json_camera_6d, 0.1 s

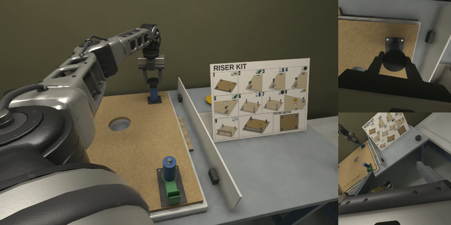R 362 152 -32, 0 -4 100, 96 27 1, 110. L -74 -140 722, 1 78 62, 100 -1 0, 52. Base. Head 50 38. Camera 1236, 0 -79 -62
{"right": {"position": [0.362, 0.152, -0.032], "rotation": [0.274, -0.961, -0.040, 0.962, 0.273, 0.011], "gripper": 0.110}, "left": {"position": [-0.074, -0.140, 0.722], "rotation": [-0.007, -0.622, 0.783, 1.000, -0.009, 0.002], "gripper": 0.052}, "base": [0.000, 0.000, 0.000], "head": [0.872, 0.664]}

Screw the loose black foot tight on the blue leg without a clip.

{"right": {"position": [0.362, 0.152, -0.032], "rotation": [0.274, -0.961, -0.040, 0.962, 0.274, 0.012], "gripper": 0.110}, "left": {"position": [-0.073, -0.140, 0.721], "rotation": [0.448, -0.563, 0.695, 0.894, 0.273, -0.355], "gripper": 0.046}, "base": [0.000, 0.000, 0.000], "head": [0.872, 0.664]}
